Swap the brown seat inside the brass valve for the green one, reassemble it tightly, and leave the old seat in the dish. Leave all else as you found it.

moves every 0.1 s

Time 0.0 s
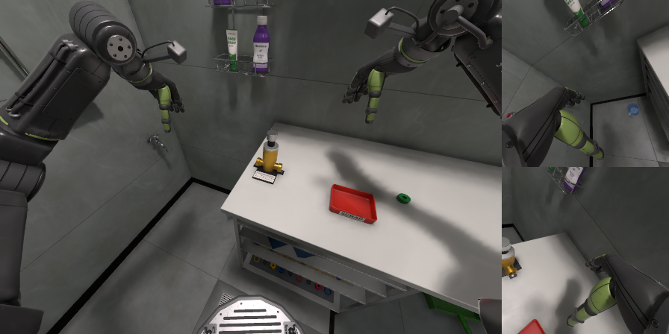C543 R570547352500600500498500600096t515488623i521606624m504606625r487607622l472604602e615542284 L445558359501600500503500400096t515512623i521394624m504394625r487393622l472396602e397551294

R500499499 L500499499
R500496499 L500496499
R499489499e500491500 L500490499e500491500
R499481499e500482500 L500482499e500483500
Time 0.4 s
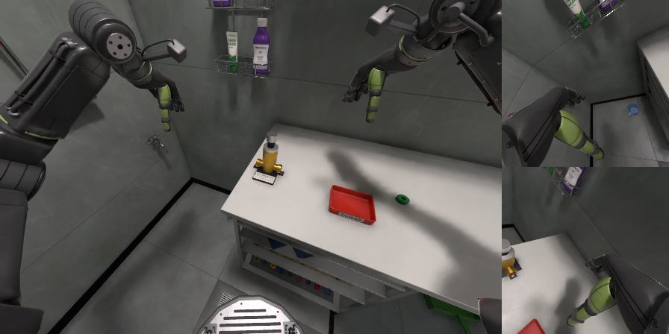C543 R570547352500600500498500600096t515488623i521606624m504606625r487607622l472604602e614543284 L445557359501600499503499400096t515512623i521394624m504394625r487393622l472396602e397552294

R500475499e499478500 L499475499e500477501
R500476499e499480501 L499476499e501479501
R499477499e499480501 L500477499e501480501
R500479499e500480500 L500479499e500480500
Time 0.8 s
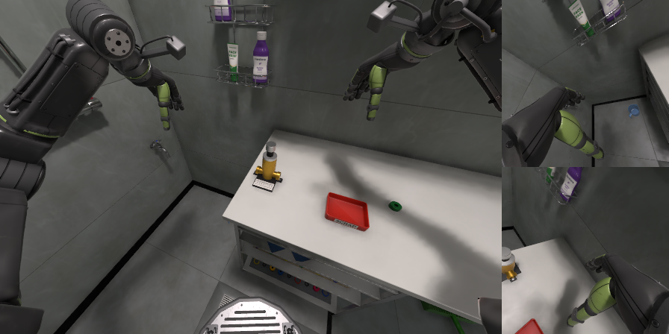C543 R570545352500600500498500600096t515488623i521606624m504606625r487607622l472604602e614543284 L445556359501600499503499400096t515512623i521394624m504394625r487393622l472396602e397552294

R500482499e501482500 L500482499e499482500
R500489498e502487499 L499488499e498487499
hold
hold
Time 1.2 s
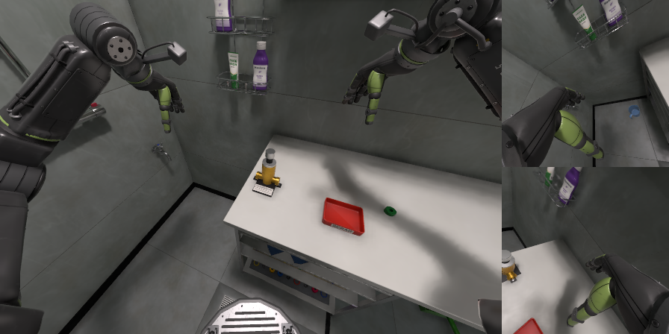C543 R570548352500600500498500600096t515488623i521606624m504606625r487607622l472604602e615543284 L445558359501600500503500400096t515512623i521394624m504394625r487393622l472396602e397552294

R499499499 L500500498
hold
hold
B500500497
B500499488
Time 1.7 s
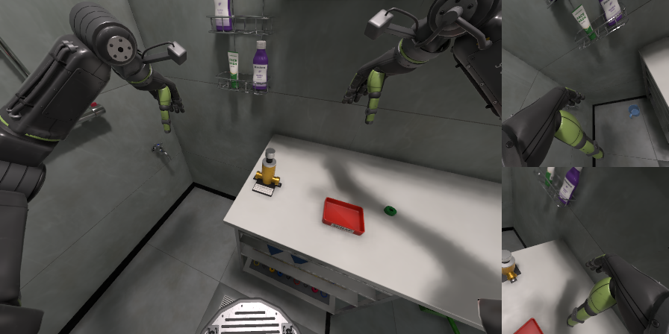C543 R570548352500600500498500600096t515488623i521606624m504606625r487607622l472604602e615543284 L445558359501600499503499400096t515512623i521394624m504394625r487393622l472396602e397552294

B500498474
B501498460
B501497449
B501497440
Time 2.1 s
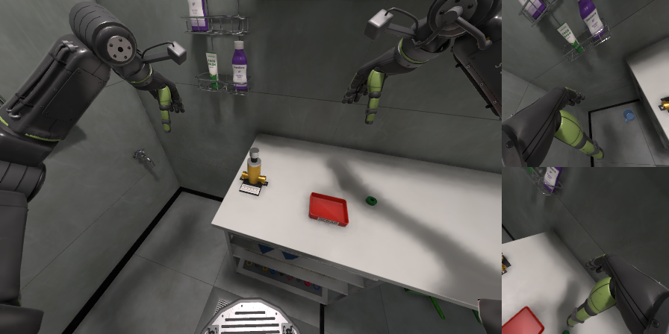C543 R570548352500600500498500600096t515488623i521606624m504606625r487607622l472604602e615543284 L445558359501600500503499400096t515512623i521394624m504394625r487393622l472396602e397552294

B501496433
B501496428
B501496427
B501496427
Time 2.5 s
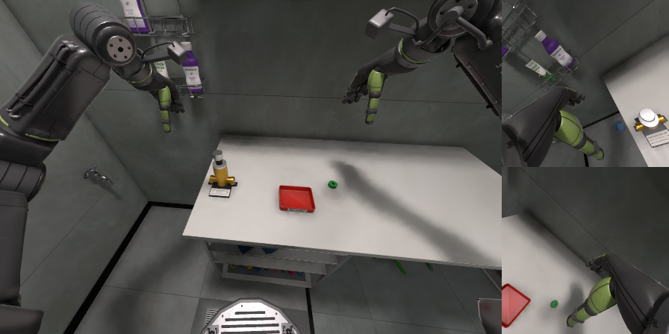C543 R570548352500600500498500600096t515488623i521606624m504606625r487607622l472604602e615543284 L445558359501600499503499400096t515512623i521394624m504394625r487393622l472396602e396552294

B501496431
B501496438
B501496446
B501497456
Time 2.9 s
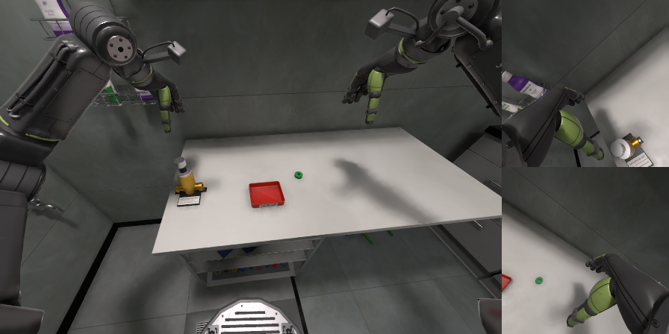C543 R570548352500600500498500600096t515488623i521606624m504606625r487607622l472604602e615543284 L445558359500600499503499400096t515512623i521394624m504394625r487393622l472396602e396552294

B500498467
B500499480
hold
hold
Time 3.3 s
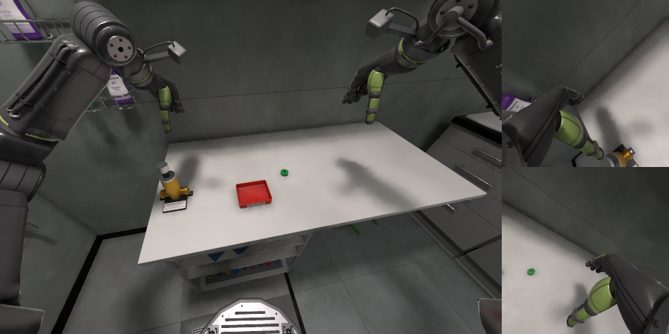C543 R570548352500600500498500600096t515488623i521606624m504606625r487607622l472604602e614543284 L445558359500600499503499400096t515512623i521394624m504394625r487393622l472396602e396552294

hold
hold
hold
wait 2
Li501500500r500513502l500503502
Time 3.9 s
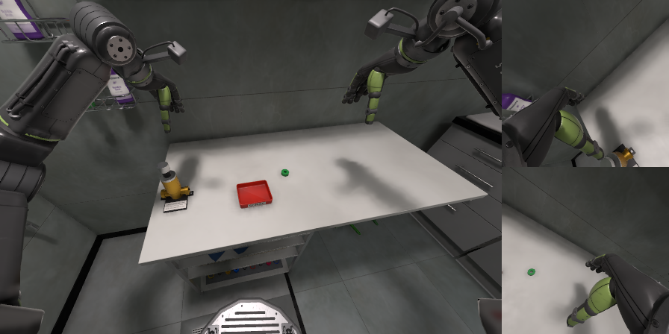C543 R570548352500600500498500600096t515488623i521606624m504606625r487607622l472604602e615543284 L445558359501600499503499400096t515512623i521394624m504394625r487393622l472396602e396552294

Li502500500m501500500r501546492l502524507
Li502500500m502500500r502561468l506556494
Lr502549450l507561465
Lr502521458l504537454
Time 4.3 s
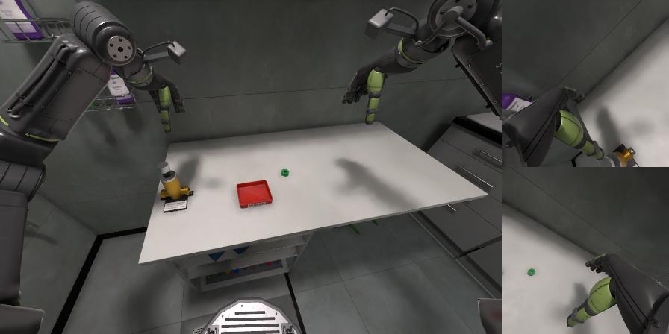C543 R570548352500600500498500600096t515488623i521606624m504606625r487607622l472604602e615543284 L445558359501600499503499400096t515512623i523395624m506394625r489456592l477452596e397552294

Ll501509465
Ll500500488
Lt500498501i501503501m500502500r500500494l501499495
R503499497 L498502496t500488501i500515501m500512500
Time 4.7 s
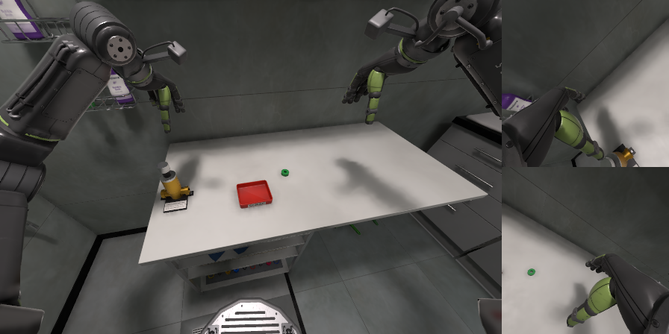C543 R570548352500600500498500600096t515488623i521606624m504606625r487607622l472604602e615543284 L445558359501600499503499400096t515512623i523395624m506394625r490460569l479462562e397552294

R509499494 L496505493t500489501
R518499490 L493511487t500487501i500511500m500512500
R527499486 L489517481t500488500i500510500m500512500
R532499484 L486523476500501500500t500488500i500511500m500512500
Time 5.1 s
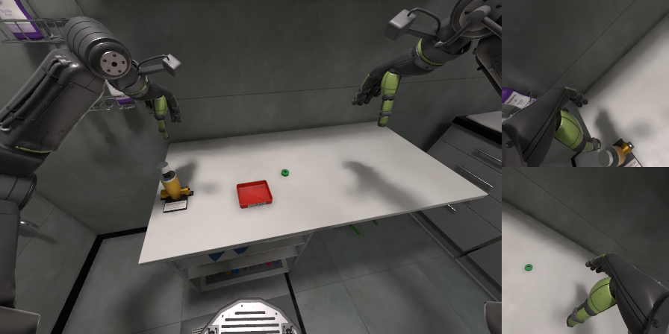C543 R577548348500600500498500600096t515488623i521606624m504606625r487607622l472604602e619544278 L442563354500600500503500400070t515496625i523412626m506410625r490460566l479461560e391555290

R533498483 L485526474t500489500i500511500m500512500
R527498486 L485526474t500489500i500511500m500512500
R518499490 L486523476t500490500i500512500m500512500
R509499495 L489518482t500491500i500513500m500512500
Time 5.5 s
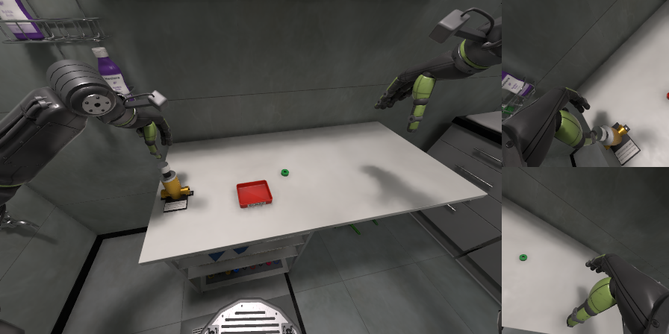C543 R589548342500600500498500600096t515488623i521606624m504606625r487607622l472604602e624546270 L436575344500600500502500400041t515482625i523427626m506426625r490460566l479461560e382562279

L493512488500501500500t500491500i500513500m500512500
L496506494t500490500i500506500m500512500
L498501497t500489500i500506500m500505500
Lt500495499i500503499
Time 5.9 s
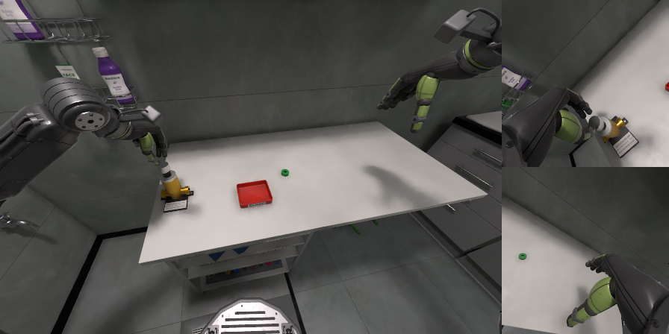C543 R590548342500600500498500600096t515488623i521606624m504606625r487607622l472604602e625546270 L434578340500600500501500400017t515471625i523438626m506439626r490460566l479461560e379563274

Lt501489496i499509497m500506497r500499499l500500499
Lt500498500i500501500m500501500r500499500l500500499
Lt501489497i499505499m500505498r500500499l500500499
Lt502481493i499508497m500508496r500500497l500500497
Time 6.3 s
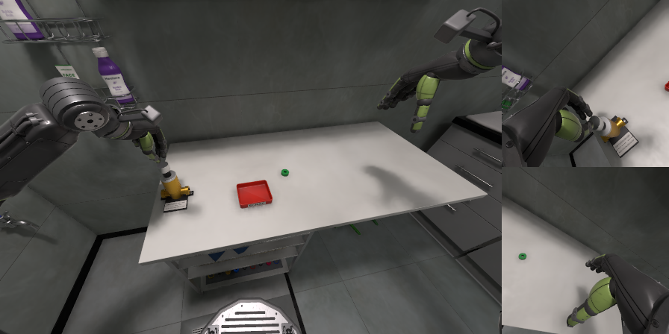C543 R590548342500600500498500600096t515488623i521606624m504606625r487607622l472604602e625546270 L434578340500600500501500400006t516463623i523443625m506442625r490460566l479461559e379563274

R499498498 L499498499t499503501i501498501m500499501r500500499l501500500
Lt499506502i501497501m500498502r500500501l500500501
Lt499509504i501495502m500495503
Lr500500502l500500501
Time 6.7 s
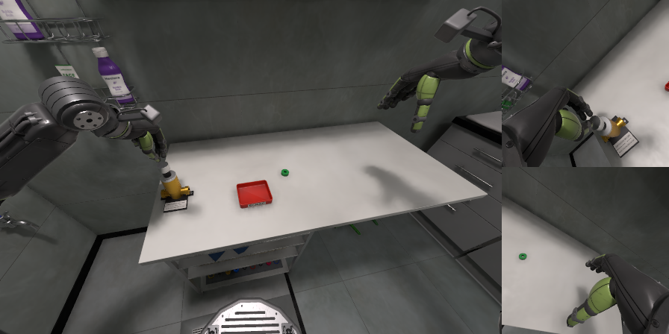C543 R590547342500600500498500600096t515488623i521606624m504606625r487607622l472604602e625546270 L434578340500600500501500400007t515464624i524442626m506442625r490460565l478461559e379563274

Lt500502501i500498500r500500501
L499500499
L499503499
L498507499
L497510499
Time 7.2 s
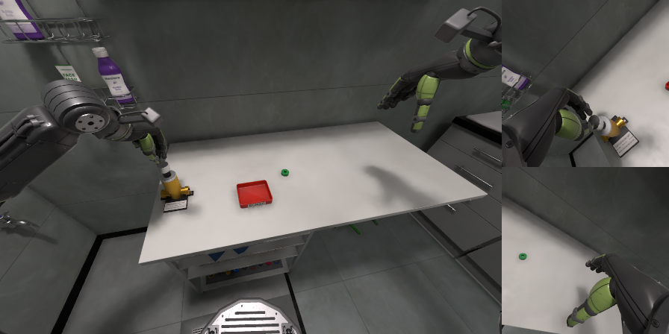C543 R590547342500600500498500600096t515488623i521606624m504606625r487607622l472604602e625546270 L433580340500600500501500400009t515465624i524441625m506441625r490460566l479461559e378564273

R500498499 L497512499
L499512500
L499510499
L499512499
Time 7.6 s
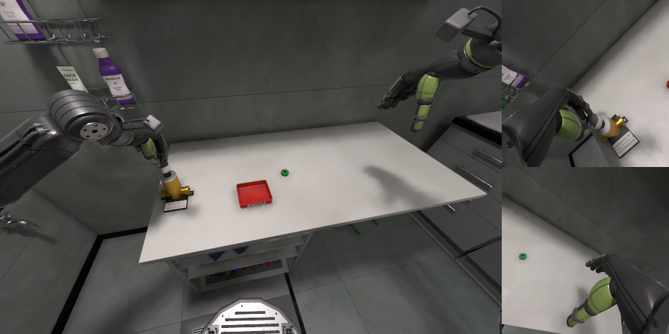C543 R590547342500600500498500600096t515488623i521606624m504606625r487607622l472604602e624546271 L432582341500600501501501400008t515464624i524441625m506441625r490460566l479461559e377565273

L499513500
L499513501t500502501
hold
hold
L499504500t501512501i500492500m501490500
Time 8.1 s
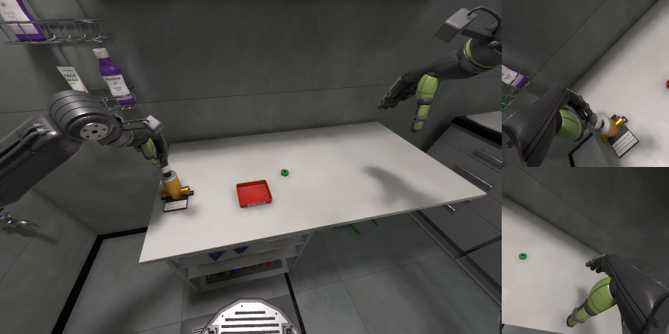C543 R590547342500600500498500600096t515488623i521606624m504606625r487607622l472604602e624546271 L432582341500600501501501400008t515464624i524441625m506441625r490460566l479461559e377565273

L500497499t501527500i500480500m501479499
L500496499t501530499i500479500m501475499
Lt500515499i500487500m500487500
L500500498t499501500i500497500m499498501
